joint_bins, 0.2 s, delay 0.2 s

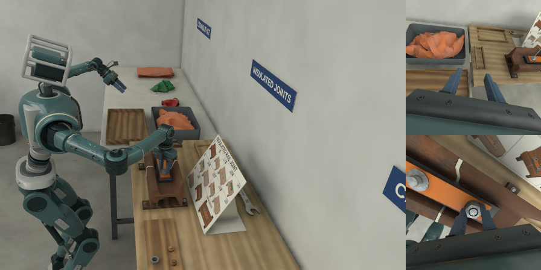R joints 82 56 -78 92 -94 95 4, 493 -319 128, 0 0 -100, 52 -85 0, 29. L joints 71 88 -43 125 -85 66 15, 440 309 320, 67 -32 -66, -43 -90 1, 50. Torso joints 395. Base. Camera 18 -1610 1018, 41 80 -45, 91 -41 9

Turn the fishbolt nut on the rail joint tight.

129 128 127 128 129 128 210 45 128 128 128 128 128 128 128 115 128 128 128 128
